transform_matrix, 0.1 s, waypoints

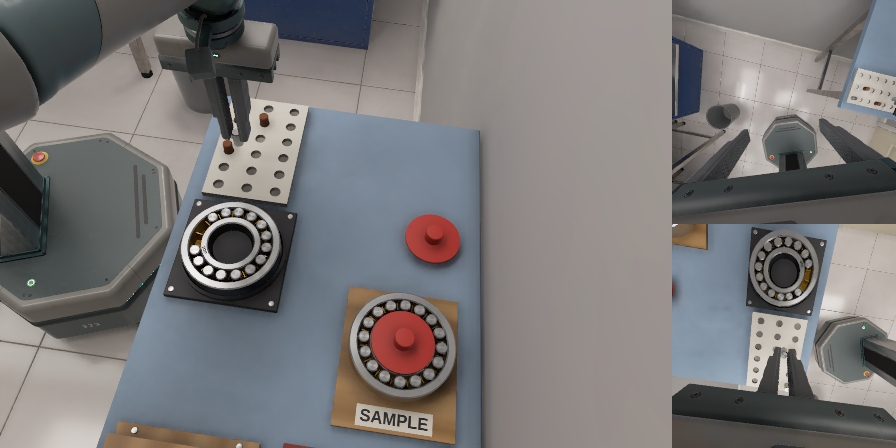R 502 -386 85, 0 1 -100, -93 36 0, 13. L 519 -14 252, 0 0 -100, 0 -100 0, 128. Camera 511 -854 620, 15 48 -87, 97 -23 4
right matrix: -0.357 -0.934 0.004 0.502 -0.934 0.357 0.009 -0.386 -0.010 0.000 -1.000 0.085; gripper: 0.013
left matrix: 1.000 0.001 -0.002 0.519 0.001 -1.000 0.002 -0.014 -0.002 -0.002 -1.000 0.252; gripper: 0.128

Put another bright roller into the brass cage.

right matrix: -0.354 -0.935 -0.002 0.460 -0.935 0.354 0.000 -0.459 0.000 0.002 -1.000 0.084; gripper: 0.010
left matrix: 1.000 0.001 -0.001 0.519 0.001 -1.000 0.001 -0.014 -0.001 -0.001 -1.000 0.252
